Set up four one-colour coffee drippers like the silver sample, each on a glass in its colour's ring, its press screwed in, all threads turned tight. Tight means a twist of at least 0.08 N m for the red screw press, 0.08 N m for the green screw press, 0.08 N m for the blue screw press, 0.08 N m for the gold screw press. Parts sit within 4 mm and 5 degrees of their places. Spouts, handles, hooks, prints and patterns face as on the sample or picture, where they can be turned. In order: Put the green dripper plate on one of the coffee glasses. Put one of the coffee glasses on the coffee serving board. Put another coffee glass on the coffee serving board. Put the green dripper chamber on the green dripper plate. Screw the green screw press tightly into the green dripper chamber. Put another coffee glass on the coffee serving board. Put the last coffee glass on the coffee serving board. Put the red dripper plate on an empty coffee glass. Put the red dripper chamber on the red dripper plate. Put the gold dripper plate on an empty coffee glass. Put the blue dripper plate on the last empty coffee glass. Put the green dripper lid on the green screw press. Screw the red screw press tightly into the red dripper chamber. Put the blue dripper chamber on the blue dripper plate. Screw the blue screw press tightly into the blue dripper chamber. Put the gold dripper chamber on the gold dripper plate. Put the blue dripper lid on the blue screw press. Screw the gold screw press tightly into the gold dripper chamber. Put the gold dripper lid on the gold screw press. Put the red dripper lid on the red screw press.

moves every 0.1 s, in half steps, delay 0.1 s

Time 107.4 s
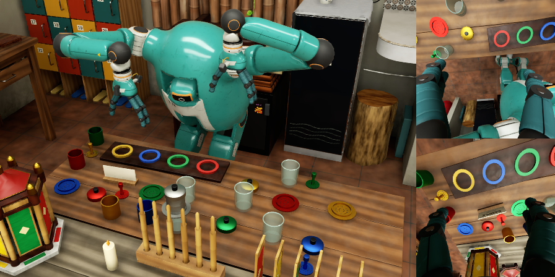C533 R430689577500600500587500450126t500425646i512574647m488574647e372640625 L519661565501600501413500550126t500575645i512426647m488426647e587631572

hold
B500502506
B501508521
B502516538
B503522551
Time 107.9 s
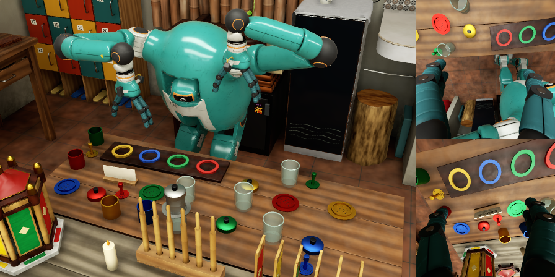C533 R435689574501600500589499453126t500425646i512574647m488574647e374640621 L524660565501600500411501546126t500575645i512426647m488426647e590631574

B503523555
B502520550
B501515537
B501507518
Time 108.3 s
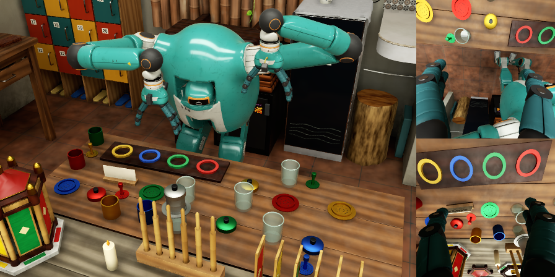C533 R459689561500600501595500468126t500425646i512574647m488574647e391640598 L549661566500600501405500532126t500575645i512426647m488426647e612631585

hold
hold
hold
hold
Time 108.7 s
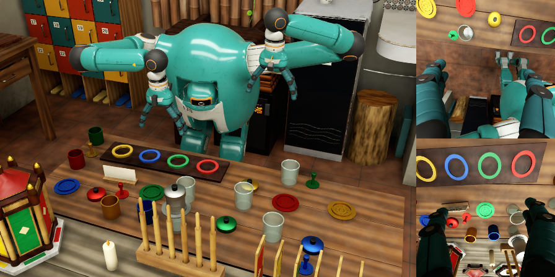C533 R461689560500600501595500469126t500425646i512574647m488574647e395640594 L551660566501600501405500530126t500575645i512426647m488426647e616631588

hold
hold
hold
R495508488t500507500i500494500m500494500 L506514495t500493500i500507500m500507500
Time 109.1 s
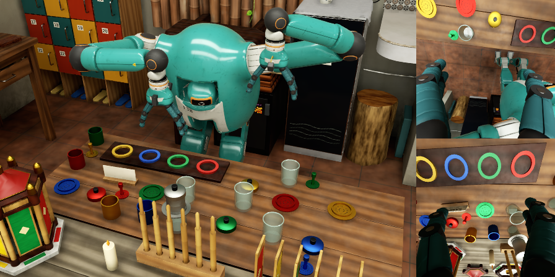C533 R461689560500600501595500469126t500425646i512574647m488574647e394640594 L551661566501600501405500530126t500575645i512426647m488426647e616631588

R491516476500498500500t500512500i500488500m500488500 L513532487500502500500t500488500i500512500m500512500
R485526463500496500500t500511500i500489500m500489500 L519548479500504500500t500489500i500511500m500511500
R480534451500494500500t500509499i500490499m500490499 L522560474500506500500t500491500i500511500m500511500
R478544443500494500500t500507500i500489500m500489500 L528574469498506501500t500493500i500511500m500511500
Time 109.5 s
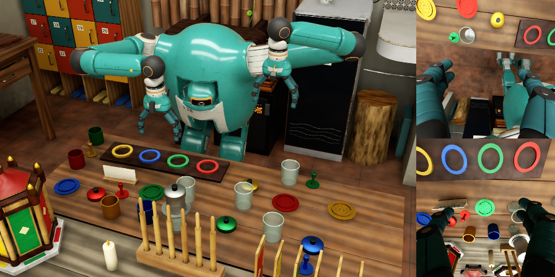C533 R458693554500600501596500471108t500437646i512562647m488562647e395642594 L554668563501600501405500532108t500563646i512438647m488438647e618633591

R477550441500494500500t500506500i500489500m500489500 L532582466498506501500t500494500i500511500m500511500
R476554440498494501500t500506500i500488500m500488500 L533586468500506500500t500494500i500511500m500511500
R477558441497494500500t500506500i500496500m500496500 L530586467499506498500t500494500i500504500m500504500
R480564451499494498500t500507500i500496500m500496500e511528491 L530586467497506500500t500493500i500504500m500504500
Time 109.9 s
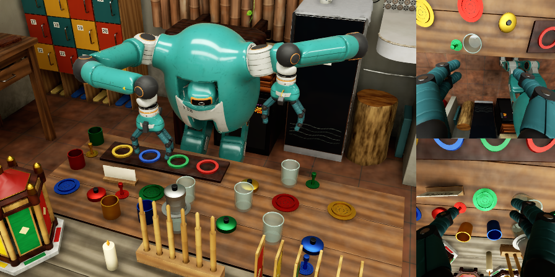C533 R453705541500600501597500476087t500445646i512549647m488549647e397649591 L561687556500600501407500537087t500556646i512451647m488451647e621635597

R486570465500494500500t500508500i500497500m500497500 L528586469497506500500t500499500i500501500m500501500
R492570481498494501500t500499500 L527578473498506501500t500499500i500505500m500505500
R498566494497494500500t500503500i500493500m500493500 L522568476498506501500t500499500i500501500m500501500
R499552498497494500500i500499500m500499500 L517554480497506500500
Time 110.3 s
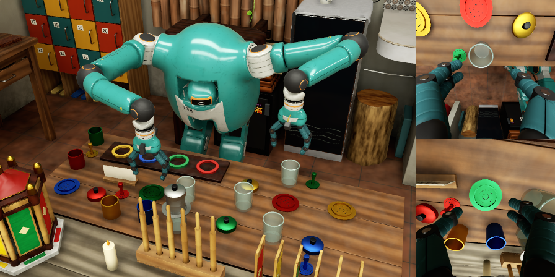C533 R450720535500600501598500480079t500450646i512546647m488546647e399656589 L567704550500600501409500541081t500552646i512454647m488454647e622636599

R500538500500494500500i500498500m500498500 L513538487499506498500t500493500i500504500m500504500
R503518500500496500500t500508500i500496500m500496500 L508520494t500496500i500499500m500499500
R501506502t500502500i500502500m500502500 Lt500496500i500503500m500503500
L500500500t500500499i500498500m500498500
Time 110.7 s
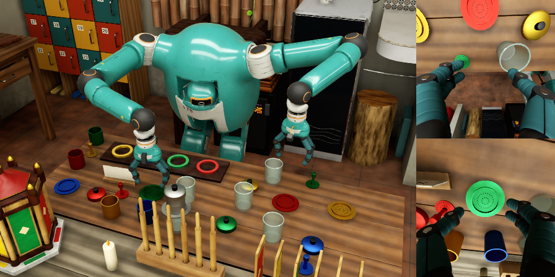C533 R451727535500600500599500484069t500456646i512542647m488542647e399661589 L569711547500600500410500544075t500547646i512455647m488455647e622636597

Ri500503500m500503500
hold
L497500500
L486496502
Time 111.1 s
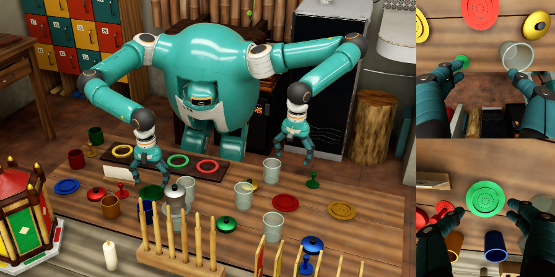C533 R451727535500600500599500484073t500455646i512544647m488544647e399661589 L569711547500600500410500544076t500547645i512454647m488454647e622636597

L471494506
L452496508
L441498510
L446502511
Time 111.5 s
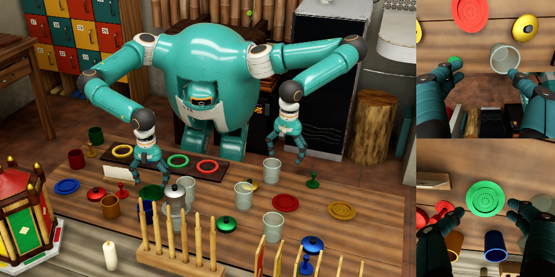C533 R451727535500600500599500484073t500455646i512544647m488544647e399661589 L561711549500600500410500544076t500547645i512454647m488454647e620636593

L461506506500500503500
L480504504
hold
hold
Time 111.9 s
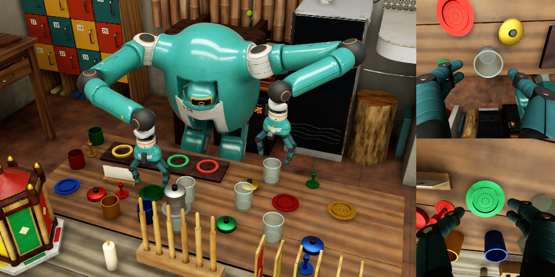C533 R451727535500600500599500484073t500455646i512544647m488544647e399661589 L554711550500600500410500544076t500547645i512454647m488454647e617637587

hold
R499512498 L496512501502500499500t500495501i500504500m500504500
R497524500 L493526504
R497534500 L494538502t500495500i500504500m500504500
R499538498 L498540501t500496500i500505500m500505500
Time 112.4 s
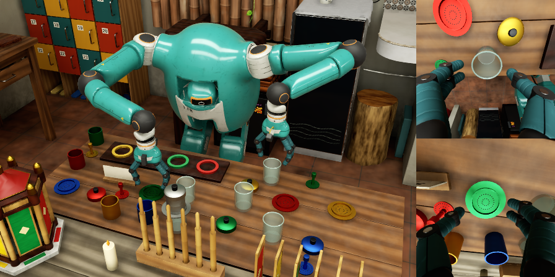C533 R450729535500600500599500484073t500455646i512544647m488544647e399663589 L553714551500600500410500544070t500544646i512456647m488456647e617638586

R500532500 L498534501t500496500i500505500m500505500
R500522500 L500524500t500495500i500505500m500505500
R500512500 L500512500t500495500i500505500m500505500
Lt500495500i500505500m500505500
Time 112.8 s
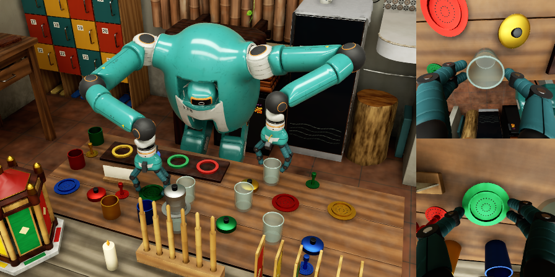C533 R450736535500600500599500484073t500455646i512544647m488544647e399666589 L553721551500600500410500544061t500539646i512461647m488461647e616640584

Lt500501500i500505500m500505500
Rt500499500i500501500m500501500 Li500501500m500505500
Rt500503500i500496500m500496500 Lt500495499i500503499m500502499
Rt500511500i500488500m500488500 Lt500488498i500505499m500504499
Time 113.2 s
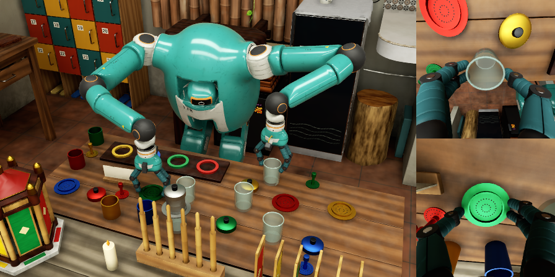C533 R450736535500600500599500484073t500454646i512545647m488545647e399667589 L553722551500600500410500544056t500539646i512465647m488466647e616640583

Lt500483497i500510498m500508498
Rt500511500i500493500m500488500 Li500511498m500510498
Rt500502499i500498499m500498499 Li500512498m500511498
Rt500508498i500494499m500494499
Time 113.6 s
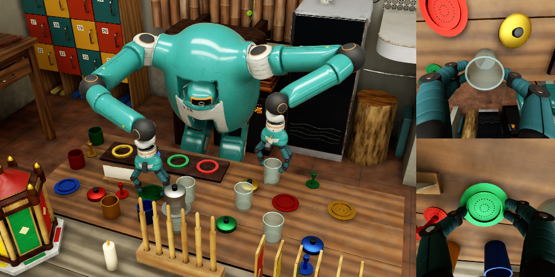C533 R450736535500600500599500484064t500459646i512540647m488539647e399666589 L553722551500600500410500544052t500535645i512465647m488466647e616640583

Rt500513498i500490499m500490499
Rt500514498i500489499m500488499
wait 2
R498492501 L500482500
R498480501 L496462501499498498500
R500470500 L484446506499494498500
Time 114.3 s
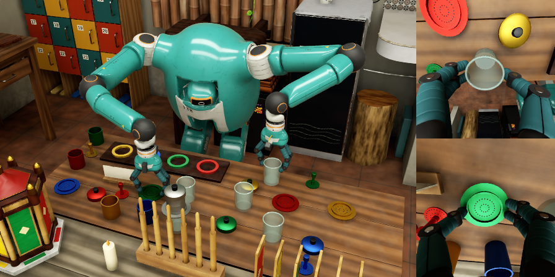C533 R450735535500600500599500484063t500460645i512540647m488539647e399666589 L553720551500600500410500544052t500535645i512465647m488466647e616639584

R498470501 L468436511500492500500
R494464499 L446432516501492502500
R493460498 L430434522500492500500
R489460499 L420440525500492500500
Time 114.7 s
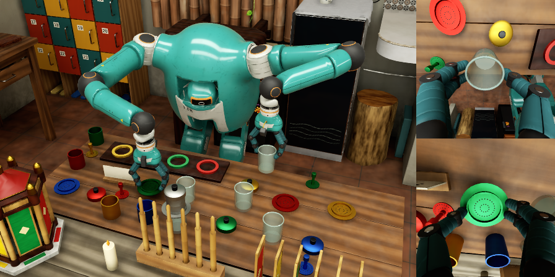C533 R450728535500600500599500484063t500460645i512540647m488539647e398663590 L546707553500600500408500539052t500535645i512465647m488466647e614638582

R484462500 L416446528503494500500
R482460497 L411464530503494500500e430488431
R480462498 L405482532500492500500e417488428
R477466498 L402492535500492500500e408492431
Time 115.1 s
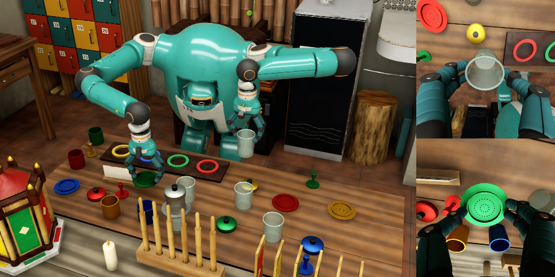C533 R447720534500600500599500484063t500460645i512540647m488539647e396659591 L528696559501600500406500534052t500535645i512465647m488466647e602636568

R472470497 L402498535501492502500e399494438
R465480495 L403502534501492502500e396496446
R462486495 L403502534501492502500e392498455
R459492495 L403510534501492502500e387500464
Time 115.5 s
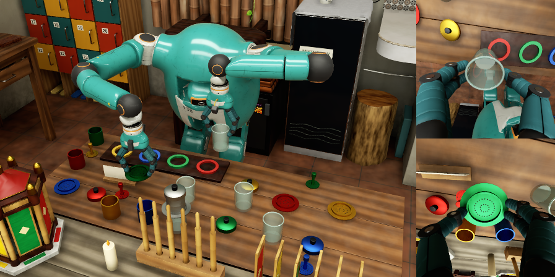C533 R441713534500600500599500484063t500460645i512540647m488539647e393655592 L507695566501600500404501529052t500535645i512465647m488466647e580635554

R458496493 L406520534500492500500e390502471
R456498495 L412536532498492501500e394514479
R459500495 L418550529500492503500e402524485
R462502495 L430556525501494502500e414526491
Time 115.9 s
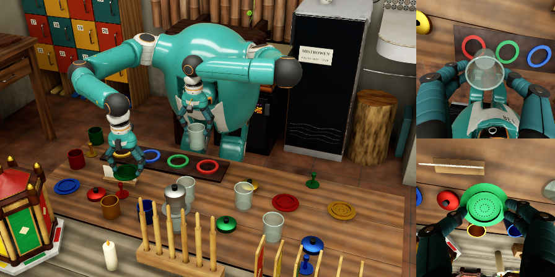C533 R431712532500600500599500484063t500460645i512540647m488539647e390655595 L486700573501600500403501523052t500535645i512465647m488466647e555636547

R468500496e488494510 L440548521500494500500e428526498
R475502498 L456540516498492501500e445526499
R482500497498500501500 L469532510500492503500e464520501
R492504499 L487520506e484514500
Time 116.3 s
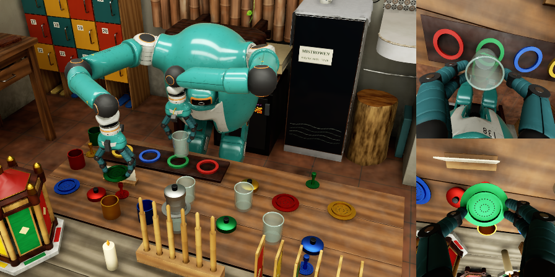C533 R424712531500600500599500484063t500460645i512540647m488539647e387654597 L473711578501600500402501517052t500535645i512465647m488466647e539641546

Le500500500
hold
hold
L498510491
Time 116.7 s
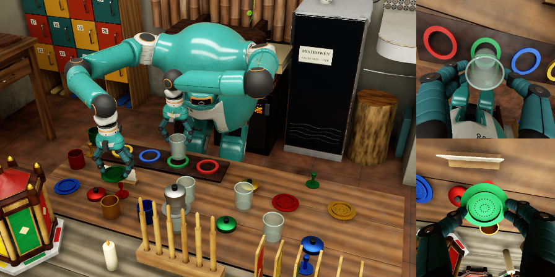C533 R423713531500600500599500484063t500460645i512540647m488539647e387654597 L471713579500600500401500515052t500535645i512465647m488466647e537643546

L496518485
L497518487
L499512496
L500510500498500501500
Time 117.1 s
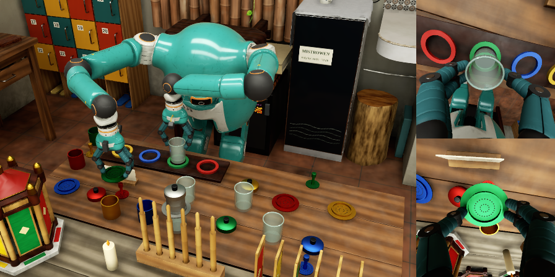C533 R423713531500600500599500484063t500460645i512540647m488539647e387654597 L471716577500600500401500516052t500535645i512465647m488466647e537645546

L500512500
L500512500
L500510500
hold
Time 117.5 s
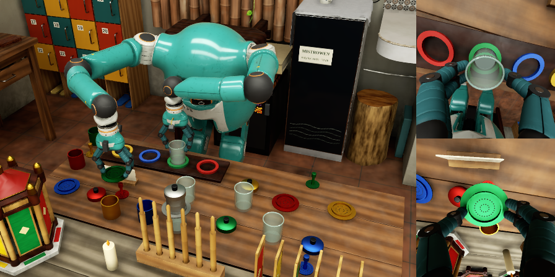C533 R423713531500600500599500484063t500460645i512540647m488539647e387654597 L471719577500600500401500516052t500535645i512465647m488466646e537646545

hold
L502502499t500489498i500509499m500508499
L502500499t500496500i500503500m500503500
L500498500t500501500i500499500m500499500
Lt500502500i500498500m500498500
Lt500503500i500497500m500497500
Lt500504500i500496500m500496500
Lt500510500i500490500m500490500
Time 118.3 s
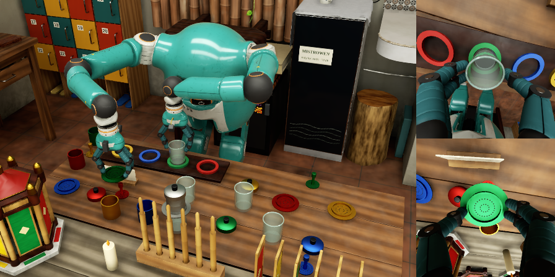C533 R423713531500600500599500484063t500460645i512540647m488539647e387654597 L470719577500600500401500516057t500538646i512463647m488464647e537646546

hold
Li500494500m500493500
L502498499
R507496505 L502486499500498500500
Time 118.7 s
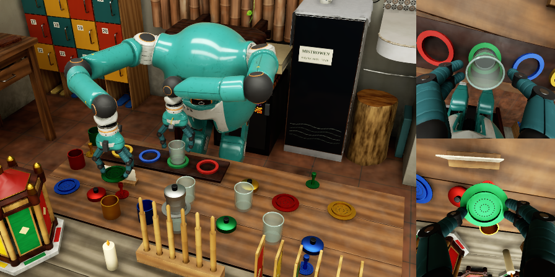C533 R423713531500600500599500484063t500460645i512540647m488539647e387654597 L470719577500600500401500516075t500547646i512454647m488455647e537646546

R516494513 L500468500500496500500
R525490521500498500500 L509452492500492500500
R532486526500496500500 L522446479500488500500
R541484531500496500500 L541456458500488500500
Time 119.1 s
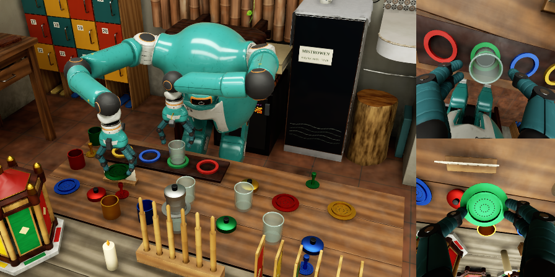C533 R426712534500600500599500484063t500460645i512540647m488539647e386654598 L471712576500600500401500512076t500548646i512454647m488454647e539643546

R548482538502496499500 L558474439502488499500
R550482542502496499500 L570488428502488499500
R553484542500496500500 L571492426500488500500e590494508
R553486542500496500500 L571494426499488498500e583496512
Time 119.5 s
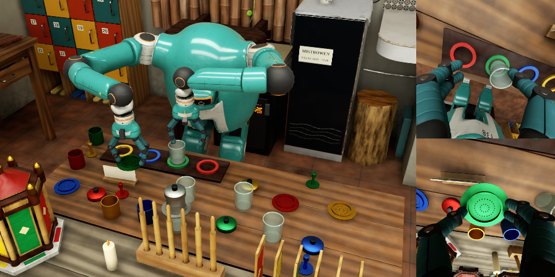C533 R436708542500600500599500487063t500460645i512540647m488539647e386652598 L483706564500600500400500503076t500548646i512454647m488454647e555640546

R553488542500494500500 L572498427499486498500e578498519
R552490540 L570502428500486500500
R553494542503496500500 L569504427500488500500
R553496542503496500500 L571508426499488498500
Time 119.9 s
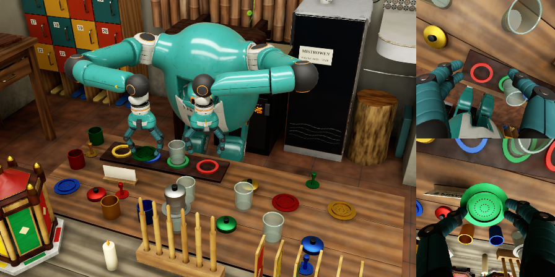C533 R448705551500600499600500491063t500460645i512540647m488539647e388650597 L498705548500600500400500493076t500548646i512454647m488454647e573640550

R553500542502496499500e518492487 L572512427499488498500
R553504542500496500500 L570514428500488500500
R553506542500496500500 L568514428500488500500
R548510538502494499500 L564514433497488500500e528502515
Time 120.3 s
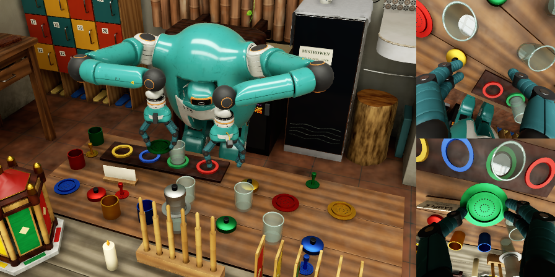C533 R459705560500600500600500494063t500460645i512540647m488539647e392649594 L514708532500600501401500484076t500548646i512454647m488454647e585642554

R541514534 L558518441497486500500e524500514
R532516526500496500500 L541520455500486500500
R521516516500496500500 L527526473500488500500
R512512508 L511518485
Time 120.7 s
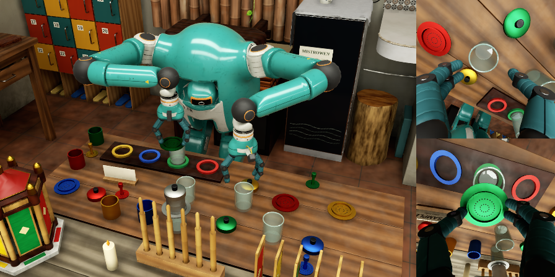C533 R469707567500600500600500497063t500460645i512540647m488539647e397650591 L526711519500600500403500474076t500548646i512454647m488454647e590643557

L505506496499496498500
L500500500
L498500501500500500500
hold
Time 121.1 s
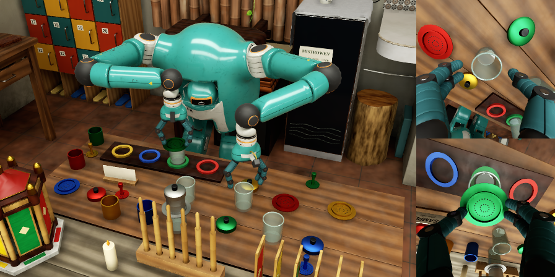C533 R470709568500600500600500498063t500460645i512540647m488539647e398651590 L528714518500600500404500471076t500548646i512454647m488454647e590644557

R498500501500498500500 Lt500497500i500502500m500502500
R500502513 L498508501t500495500i500505500m500505500
R502506530 L497518503
R501510533 L497526503t500496500i500505500m500505500
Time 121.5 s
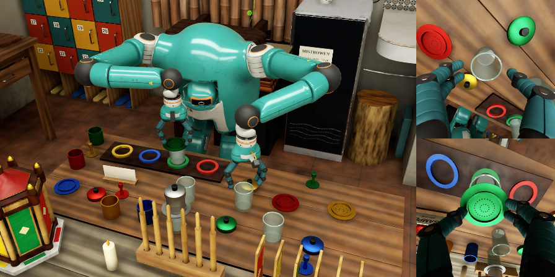C533 R470709570500600500600500499063t500460645i512540647m488539647e398651590 L527715518500600500404500471071t500544646i512457647m488456647e590644557

R502510527 L497532500t500496500i500505500m500505500
R501510517 L500530500t500496500i500505500m500505500
R501510507 L500520500t500495500i500505500m500505500
R500510503 L500510500t500495500i500505500m500505500
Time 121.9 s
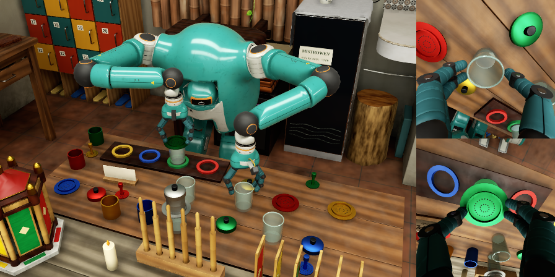C533 R471711575500600500600500499063t500460645i512540647m488539647e397653591 L527721518500600500404500471061t500540646i512462647m488462647e589647556

R501510502 Lt500495500i500505500m500505500
R500508500 Lt500499500i500505500m500505500
R500506500 Lt500496499i500503499m500503499
Lt500490498i500506499m500506499
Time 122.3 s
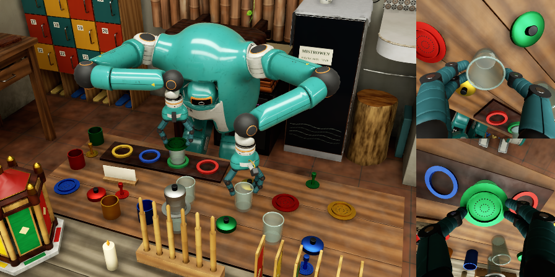C533 R471713576500600500600500499063t500460645i512540647m488539647e397654590 L527722518500600500404500471055t500538646i512466647m488466647e589648556

Lt500485497i500509498m500509498
hold
L500500500t500486497i500511498m500511498
hold
Rt500511499i500492499m500492499
R499500498t500502500i500499500m500500499
Rt500494500i500505500m500506500
R500498500t500492500i500507500m500508500
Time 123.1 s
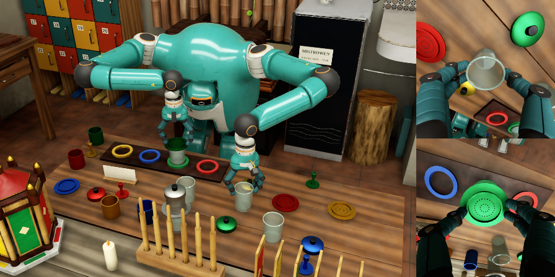C533 R471713576500600500600500499064t500460645i512541647m488540647e397654591 L527722518500600500404500471053t500536645i512466646m488466646e589648556

Rt500491500i500507500
Rt500495500
Rt500499500i500501500
hold
R500498500t500502500i500499500m500499500
R500488500t500505500i500497500m500497500 L500484500
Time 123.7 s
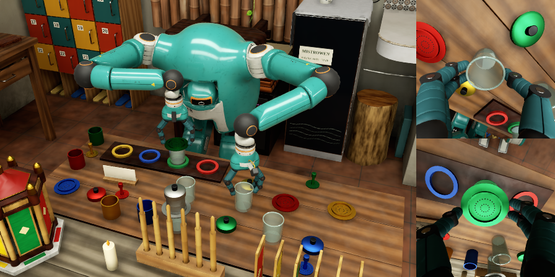C533 R471713576500600500600500499079t500451646i512547647m488547647e397654590 L527722518500600500404500471053t500536645i512466646m488466646e589648556

R496474501t500501500i500499500m500499500 L498464501500498500500
R482466507498496501500 L488446510500496500500
R466466513498494501500 L474434522501494502500
R446474519500494500500 L455428537500494500500
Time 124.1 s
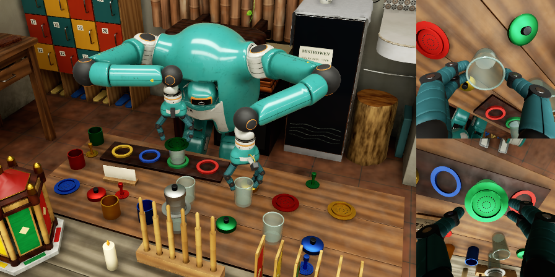C533 R469708576500600500600500500075t500454646i512546647m488546647e395651592 L526715519500600500405500469053t500536645i512466646m488466646e590645556

R430484525500494500500 L440430550500494500500e474466493
R422490528500494500500e428488560 L428434557500494500500
R421492530500494500500e433486566 L426440561500494500500
R423496530501494502500 L423452564501494502500
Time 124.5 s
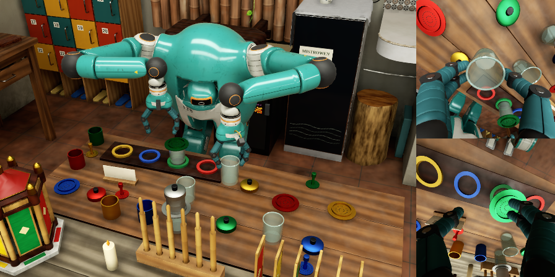C533 R455704581500600499600500505076t500453646i512546647m488546647e383648602 L514700529500600499406500465053t500536645i512466646m488466646e584638555

R422500528501492502500 L419466568503494500500
R422504528501492502500 L417474569502494499500
R422508528500494500500 L415476570500494500500
R424512527500494500500 L415478570501494502500e421474490
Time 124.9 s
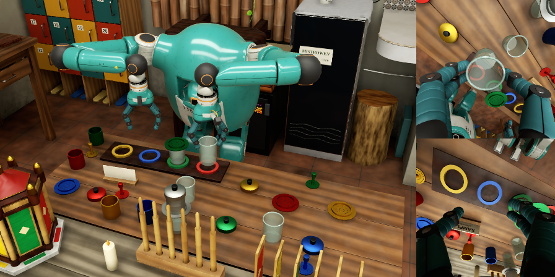C533 R438703587500600499599500510076t500453646i512546647m488546647e369647618 L497692543500600500408500461053t500536645i512466646m488466646e571634551

R424512527501494502500 L415480570501494502500
R424514527501494502500 L415486570501492502500
R424516527500494500500 L415496570500492500500
R425516529500494500500 L414502572500494500500
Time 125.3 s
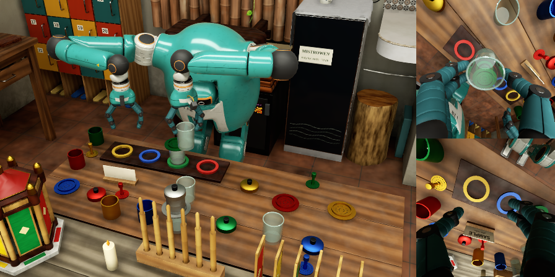C533 R421706593500600500599500515076t500453646i512546647m488546647e360646638 L478688558500600500410500456053t500536645i512466646m488466646e552629549

R427518532501494502500 L414504572501494502500
R430518535501494502500 L414508572501494502500e403490521
R431520539500494500500 L415512570501494502500
R432520543500494500500 L426536561500494500500
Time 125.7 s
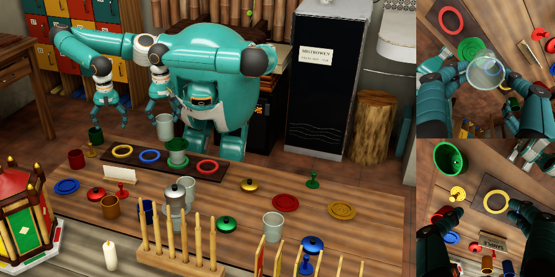C533 R405710600500600500598500519076t500453646i512546647m488546647e358642658 L459689574500600500413500452053t500536645i512466646m488466646e530627552

R436520545500494500500 L442564549500494500500
R445520543500494500500 L458580535501494502500
R454522541500494500500 L471580524501494502500
R467522532500492500500 L480566517500494500500
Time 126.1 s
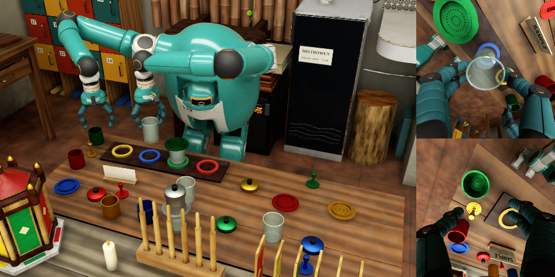C533 R390715610500600500597500524076t500453646i512546647m488546647e361635676 L446701585500600500415500447053t500536645i512466646m488466646e514633556

R479524522500494500500 L486550512498494501500
R491516510500496500500 L493528504
R497506503
L502500499
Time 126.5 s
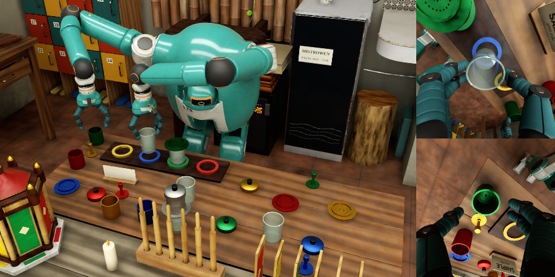C533 R385719615500600499596500528076t500453646i512546647m488546647e364632682 L443712588500600500417500444053t500536645i512466646m488466646e509639557

hold
Rt500501500i500498500m500498500
R501508502501500502500t500504500i500495500m500495500 L502508493
R499518506 L506520485502500499500
